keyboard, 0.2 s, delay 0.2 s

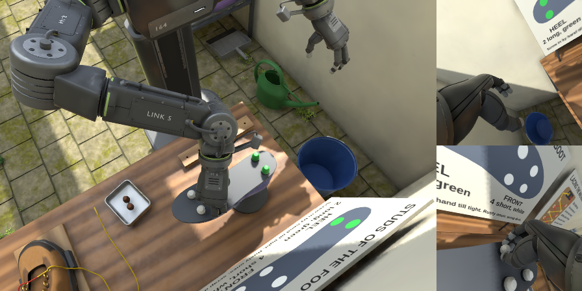R -18 668 191, 1 100 2, -12 2 -99, 10, tips 11 28 104, 21 51 105, 5 50 104, -9 35 47, -18 35 43. L 225 578 501, 0 100 0, -76 0 65, 53, tips 13 -7 104, 20 -72 106, 5 -72 105, -8 -34 55, -18 -33 50. Base. Camera 864, -3 90 44, 100 4 0

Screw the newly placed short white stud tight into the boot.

R> q13 z3 thumb -1 -5 1 index 0 3 1 middle 0 2 0 ring 0 -1 1 L> x1
